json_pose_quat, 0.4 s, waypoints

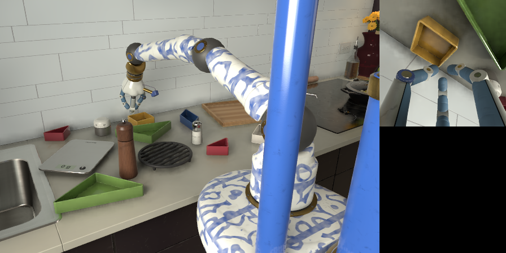R 796 68 83, 41 -2 -91, -13 99 -8, 18, tips 0 -17 147, 15 9 146, -15 9 146. Base. Camera -367 502 500, 79 -48 -38, -52 -85 -1
{"arm": {"position": [0.796, 0.068, 0.083], "rotation": [0.207, -0.071, 0.975, -0.023], "gripper": 0.018, "thumb": [0.000, -0.017, 0.147], "index": [0.015, 0.009, 0.146], "middle": [-0.015, 0.009, 0.146]}, "base": [0.000, 0.000, 0.000]}

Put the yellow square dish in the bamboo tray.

{"arm": {"position": [0.803, 0.071, 0.075], "rotation": [0.218, -0.059, 0.974, -0.011], "thumb": [0.000, -0.017, 0.146], "middle": [-0.015, 0.009, 0.147]}}
